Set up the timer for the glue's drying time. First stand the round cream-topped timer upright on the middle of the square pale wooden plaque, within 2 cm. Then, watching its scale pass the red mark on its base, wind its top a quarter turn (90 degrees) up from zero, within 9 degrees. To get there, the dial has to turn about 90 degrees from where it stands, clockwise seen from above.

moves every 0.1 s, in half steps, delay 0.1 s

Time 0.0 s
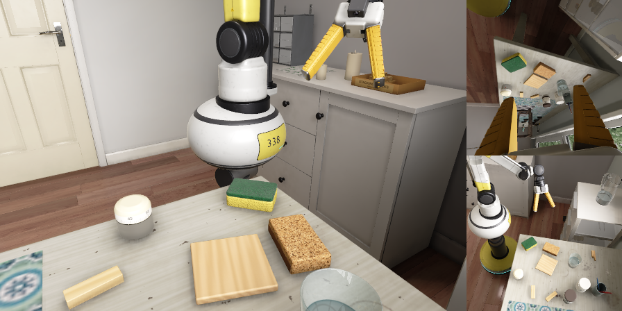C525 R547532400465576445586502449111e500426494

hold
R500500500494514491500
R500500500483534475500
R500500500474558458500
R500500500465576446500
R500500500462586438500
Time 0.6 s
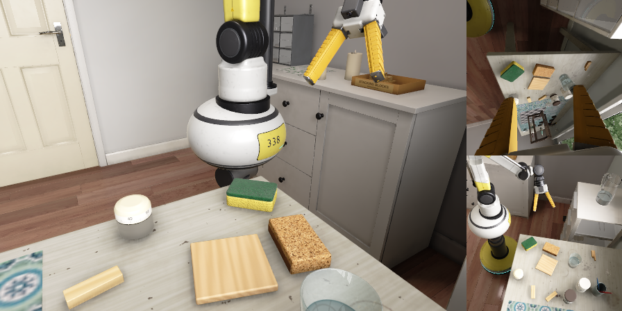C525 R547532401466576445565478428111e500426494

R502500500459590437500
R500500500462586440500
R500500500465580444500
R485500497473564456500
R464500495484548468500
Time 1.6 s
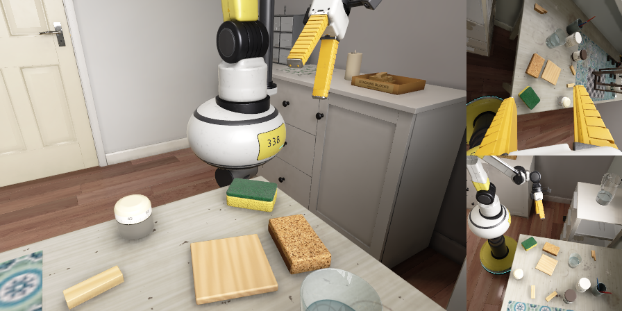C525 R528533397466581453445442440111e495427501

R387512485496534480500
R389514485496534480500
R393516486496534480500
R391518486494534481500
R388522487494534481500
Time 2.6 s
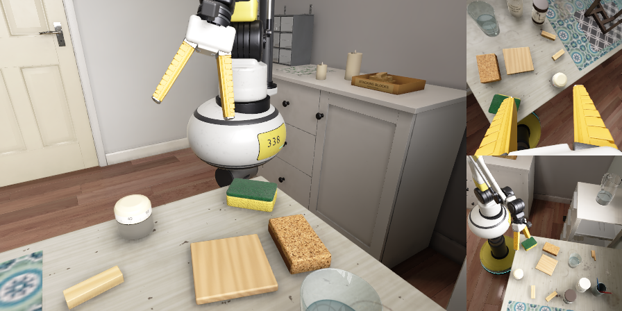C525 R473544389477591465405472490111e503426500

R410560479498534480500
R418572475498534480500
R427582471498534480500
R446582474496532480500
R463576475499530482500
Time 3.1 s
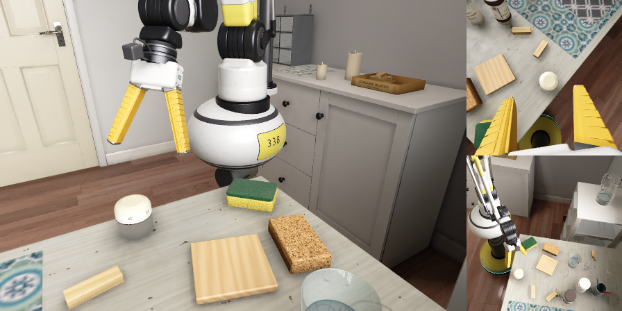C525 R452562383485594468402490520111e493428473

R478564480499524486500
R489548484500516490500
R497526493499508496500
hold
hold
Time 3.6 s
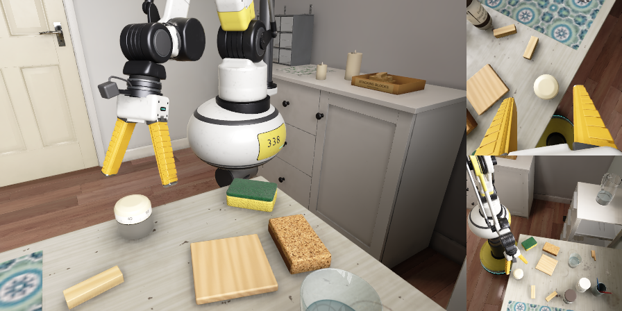C525 R448574379488594469406500535111e483436456

hold
hold
R498504498
R493518495
R486536490
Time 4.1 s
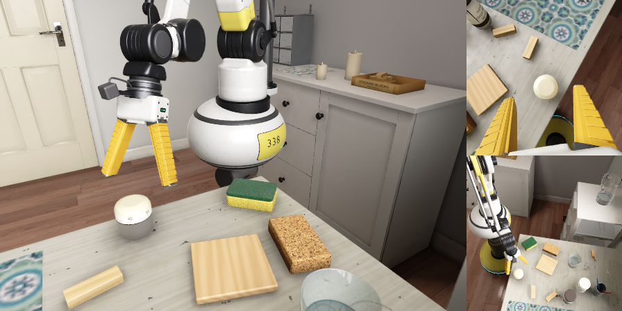C525 R447576378488594469406500535111e483437454

R484556483
R488564480
R490558481
R493544485502500498460
R497528493502500498460
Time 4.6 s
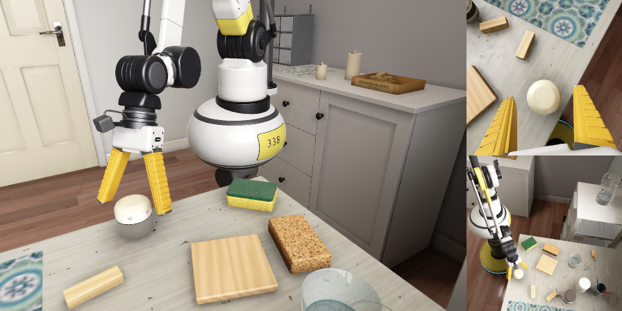C525 R444588374488594469406500535111e476445443

R499516496500500500460
hold
R500500500500500500460
R500500500500500500460
R500500500500500500460
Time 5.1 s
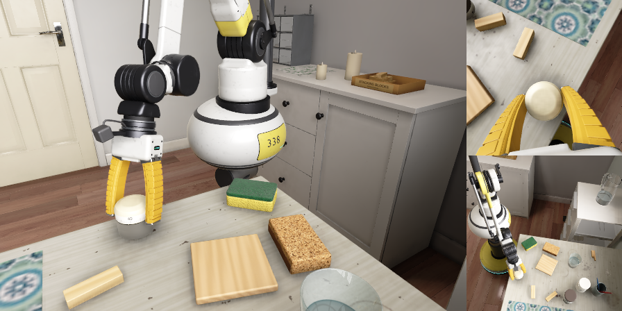C525 R444591373489595469406500535071e475448439

R500500500500500500460
R500500500500500500460
R500500500500500500460
R500500500500500500490
R500500500500500500490
R500500500500500500490
hold
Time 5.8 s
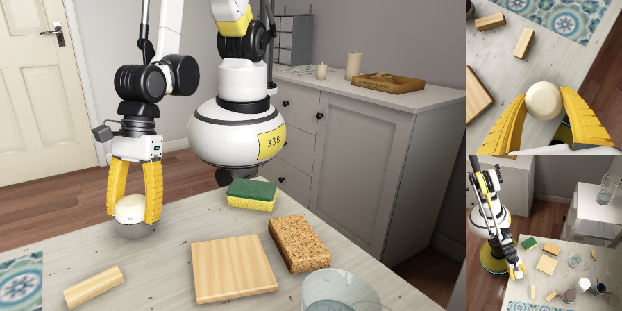C525 R444591373489594469406500535066e474448439

R500496500
R504480497
R511462494
R533448481500496500500
R557446469500494500500
R581456454500494500500
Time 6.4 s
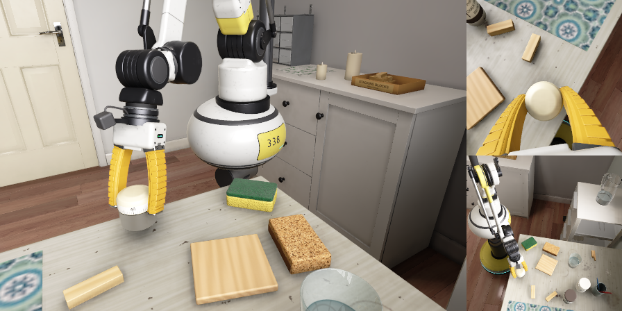C525 R448584371489595470406500533066e478443443

R595470445498494500500
R601486442498494500500
R605494441498494498500
R603502442500494498500
R601508442500494498500
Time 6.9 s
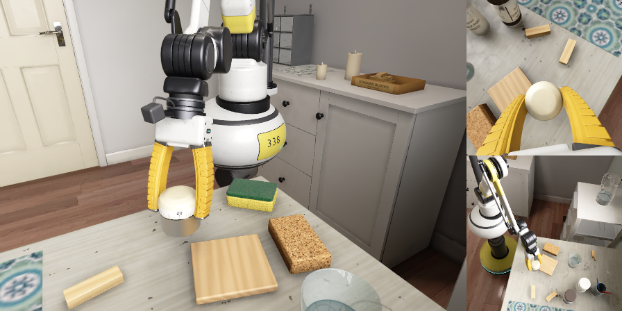C525 R476578356490595469404499528066e493441442

R590516448500494498500
R575522457498494498500
R548528474498494498500
R526528485
R509518494
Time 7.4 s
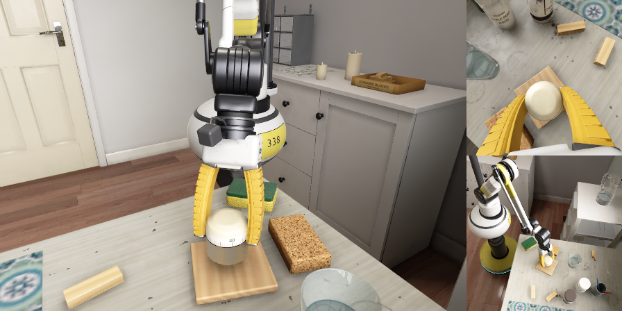C525 R492583347492594468403500524066e499446435

hold
hold
hold
hold
R500506500
R500514500
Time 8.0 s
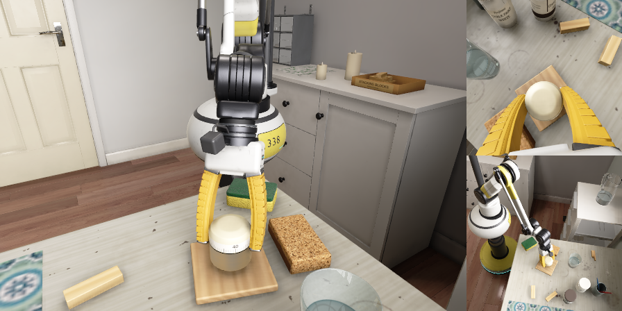C525 R492585346492594468403500524066e500448433

R500516500
R500510500
R500506502
R500504500500498500520
R500504500
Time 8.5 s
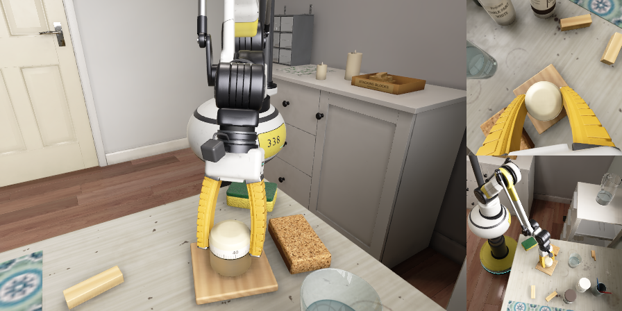C525 R492588346492594468403500524066e500450431

R500504500502500500500
hold
hold
hold
R500498500500498500500
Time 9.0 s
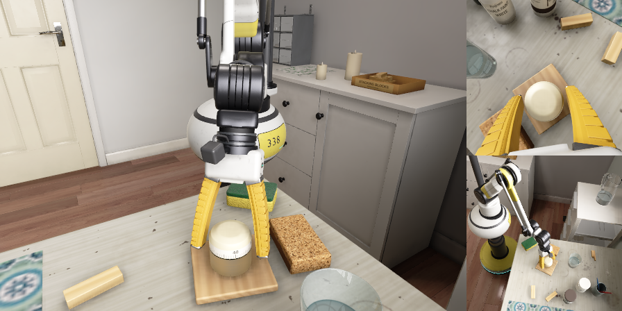C525 R492589346493595468403500523087e499450430

R500492500500484500500
R500486500498468500500
R500484500498460500500
R502484500498458500500
R502486498498458500500
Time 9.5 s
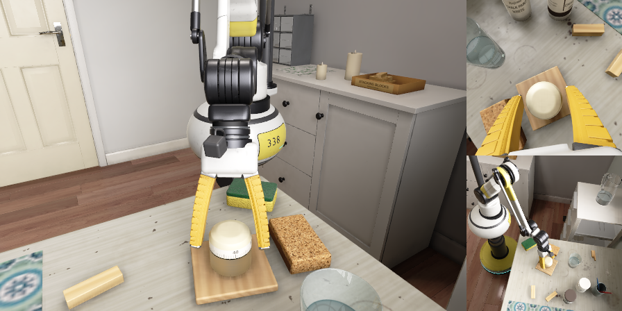C525 R492586346500594467400500502087e498448432

R500488500498460500500
R500492500500466498500
R502494500500474498500
hold
hold
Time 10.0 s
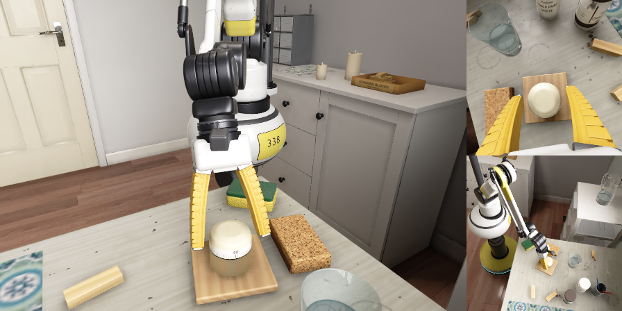C525 R493583346510594467404500472087e495447434

R500500500500500500500
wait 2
R500500502500500500460
R500500502500500500460
R500500500500500500460
hold
R500500500500500500460
R500500500500500500460
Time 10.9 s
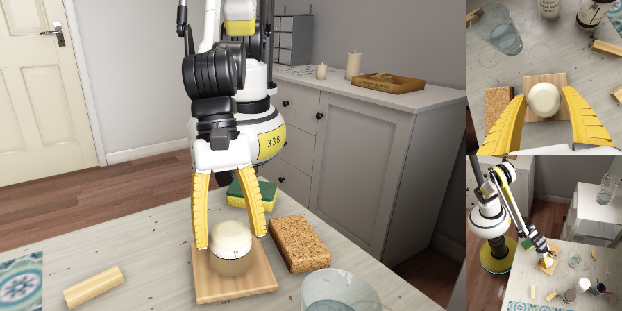C525 R493583346510594467404500472066e494447434

R500500500500500500490
R500500500500500500490
R500506500500500500490
R502514498
R502518498500504500500
R500518498500512500500
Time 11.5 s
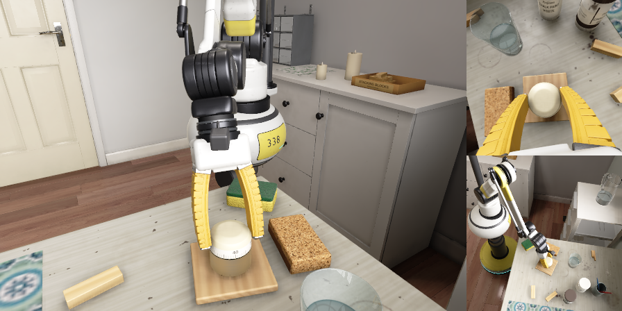C525 R493584346510594467404500472066e495447433

R500518498500524500500
R500516498500534500500
R498516498500540500500
R498516498500540500500
R498516498500542500500
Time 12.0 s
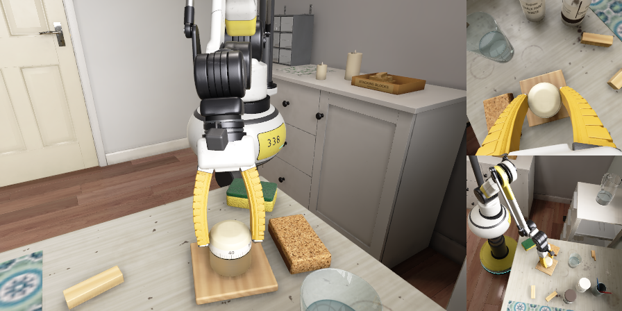C525 R492584346502594466400500493066e497447434

R498516498500542500500
R498516498500542500500
R498516498500542500500
R498516498500540500500
R498516498500540500500
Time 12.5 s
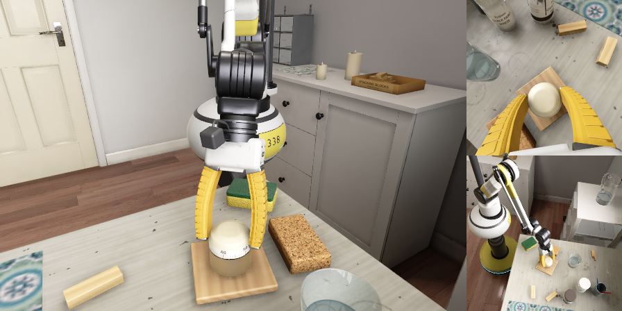C525 R492584346490594467404500529066e500447433

R498516498500542500500
R498516498500540500500
R498516500500540500500
R498518500500542500500
R498518500500542500500
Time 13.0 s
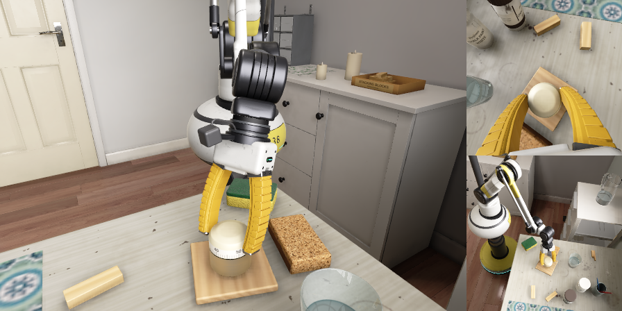C525 R492584346478594473422500563066e504448432

R498516500502542500500
R498516500502542500500
R498518500500542500500
R498518500500542500500
R498518500500542500500
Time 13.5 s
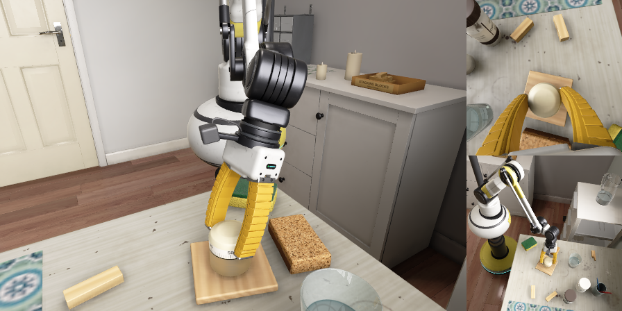C525 R491584347471594483450500587066e506451429

R498516500500538500500
R498516500500530500500
R498518500500520500500
hold
hold
